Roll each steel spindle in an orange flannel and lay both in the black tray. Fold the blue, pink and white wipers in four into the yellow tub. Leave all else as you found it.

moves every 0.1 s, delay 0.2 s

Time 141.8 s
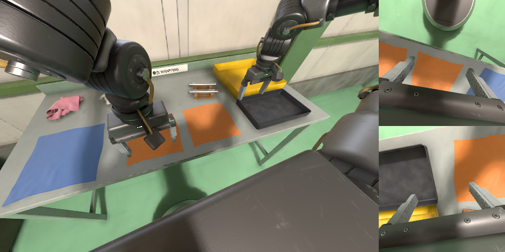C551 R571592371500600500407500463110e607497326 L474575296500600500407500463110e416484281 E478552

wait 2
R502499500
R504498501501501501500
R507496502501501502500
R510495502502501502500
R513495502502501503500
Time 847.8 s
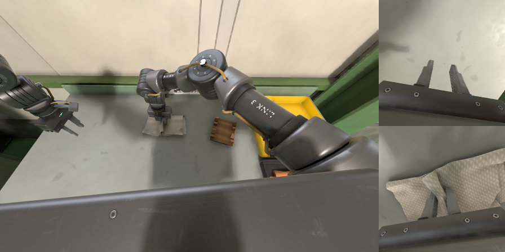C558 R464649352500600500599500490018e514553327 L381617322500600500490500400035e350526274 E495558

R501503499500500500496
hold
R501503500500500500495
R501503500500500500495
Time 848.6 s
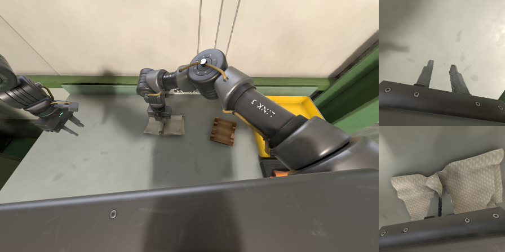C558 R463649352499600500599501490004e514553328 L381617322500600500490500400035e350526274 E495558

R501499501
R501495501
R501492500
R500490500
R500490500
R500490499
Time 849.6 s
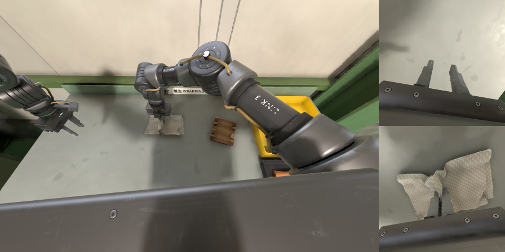C558 R464643352500600500599500490004e516549328 L381617322500600500490500400035e350526274 E495558

hold
hold
R500494500
R500487500
R500480500
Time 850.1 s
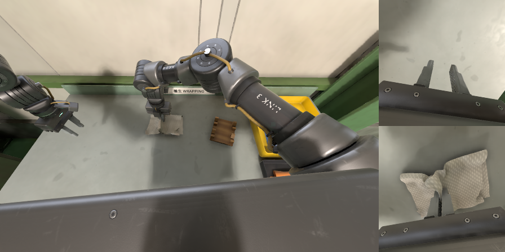C558 R464641352500600500599500490004e516548328 L381617322500600500490500400035e350526274 E495558

R501476499
R501473499499501499500
R501472500
R500473500
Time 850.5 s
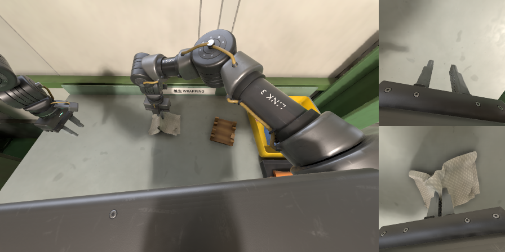C558 R464634352500600500599500490004e517543329 L381617322500600500490500400035e350526274 E495558

R501473500500501500500
R505474500500502500500
R509475499500503500500e512476502
R514477498500504500500e516474503
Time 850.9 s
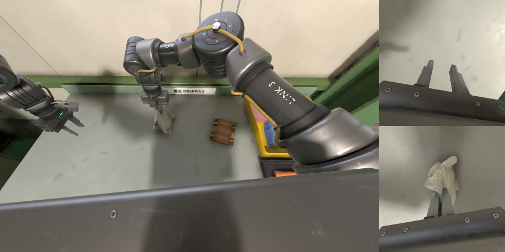C558 R464622352501600500599499488004e518535328 L381617322500600500490500400035e351526274 E495558

R517478498500506500500e519479505
R518480497499507500500e522481505
R519481498499507500500e520479503
R520481498500507500500e521478502
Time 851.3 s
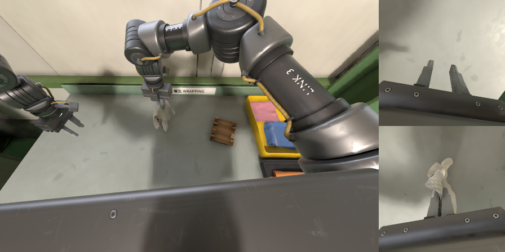C558 R469613351500600500598500482004e524526330 L381617322500600500490500400035e351526274 E495558

R519481498500507500500
R520481497500507500500e521484502
R521483498500507500500e521481500
R523485499500508500500e522483500
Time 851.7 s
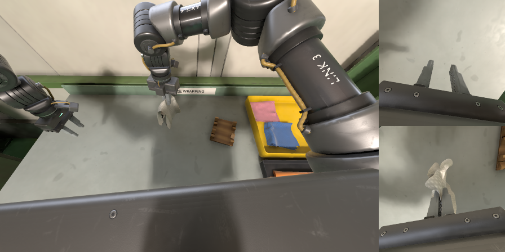C558 R477605350500600500596500472004e533517331 L381617322500600500490500400035e350526274 E495558

R524487499499509500500e523488502
R525489499499510500500e525492503
R525490500500510500500e524489500
R526492500500510499500e523486497
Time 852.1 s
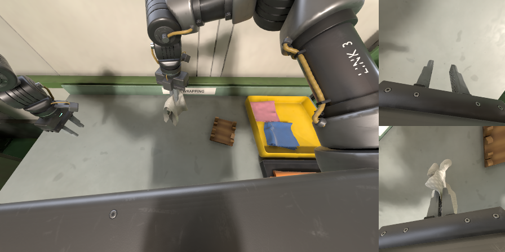C558 R486598350500600500592500461004e543511332 L381617322500600500490500400035e350526274 E495558

R526491499500510499500e523487497
R523491499500510500500e523491499
R521492499500509500500
R517494500499506500500
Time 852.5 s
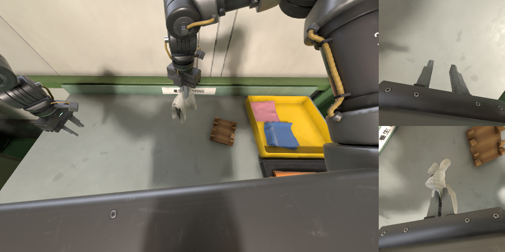C558 R497594350501600500585500448004e553506331 L381617322500600500490500400035e350526274 E495558

R512496500499504500500
R506498500500503500500
hold
hold
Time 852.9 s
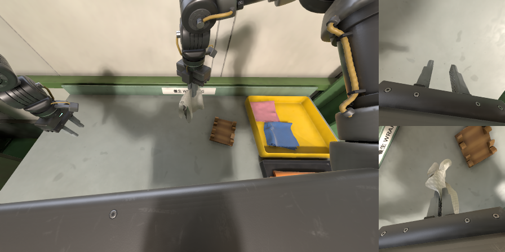C558 R504592349500600499580500440004e560504331 L381617322500600500490500400035e350526274 E495558

hold
hold
hold
hold
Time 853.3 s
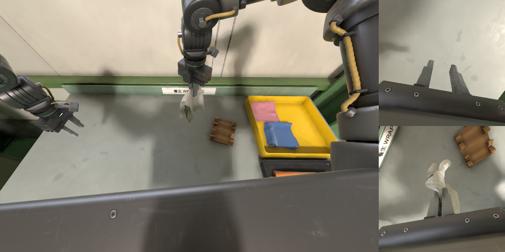C558 R504592349500600500579500439004e561504331 L381617322500600500490500400035e350526274 E495558

hold
hold
hold
hold
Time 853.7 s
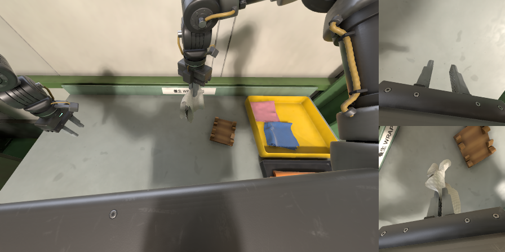C558 R504592349500600500579500439004e561504331 L381617322500600500490500400035e350526274 E495558

hold
hold
hold
hold
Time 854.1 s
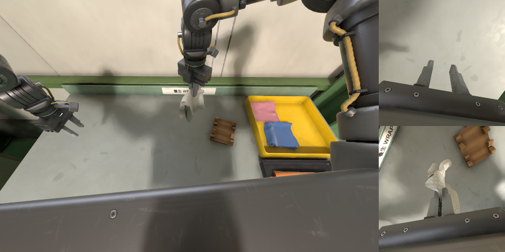C558 R504592349500600500579500439004e561504331 L381617322500600500490500400035e350526274 E495558

R510499501500502500500
R522499503501504500500
R535499504502506500500
R542498505502507501500
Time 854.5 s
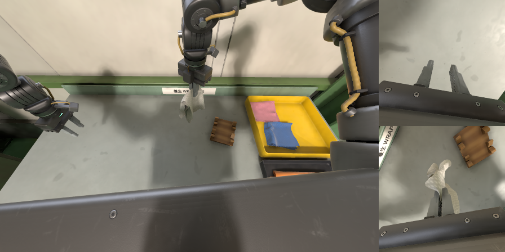C558 R506591350500600500579500438004e562504331 L381617322500600500490500400035e351526274 E495558

R545498505502508501500
R545498505502508500500e541498492
R545498506502508500500e539498490
R545497506502508500500e539499488
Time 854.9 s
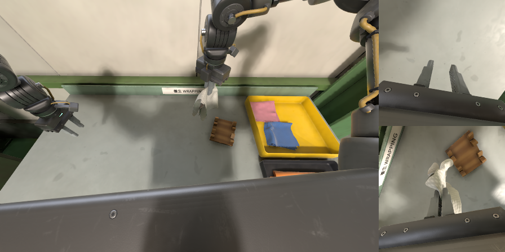C558 R522591352499600503572502431004e578504330 L381617322500600500490500400035e350526274 E495558

R545498505502508500500e539501487
R546498506502508500500e537501486
R545498506502508500500e533494482
R545499505502508500500e532494480
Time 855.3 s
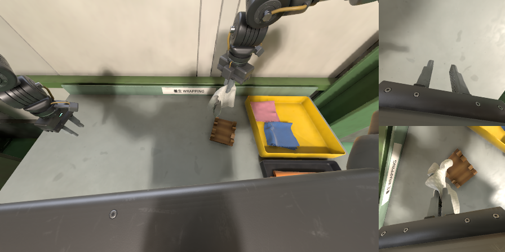C558 R541590354499600506564505423004e595504325 L381617322500600500490500400035e351526274 E495558

R545498505502508500500e533500481
R545498506502508501500e534505482
R545500508503508501500e532507482
R545501509503508501500e530508482
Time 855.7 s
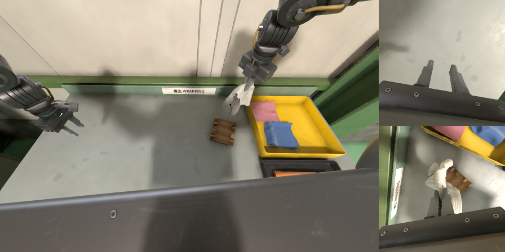C558 R560589356500600509554508416004e609503318 L381617322500600500490500400035e351526274 E495558

R545501509503508501500
R544500509503508501500
R544501509503508501500
R545501509503508501500
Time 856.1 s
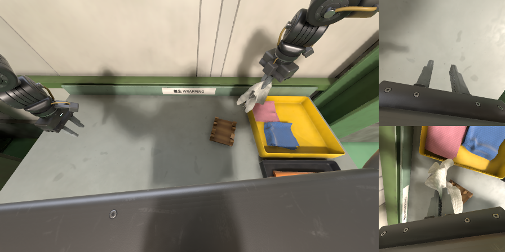C558 R578590360499599513544512411004e622507310 L381617322500600500490500400035e350526274 E495558

R545501509503508501500
R544501509503508501500
R544501510503508501500
R544501510503508501500
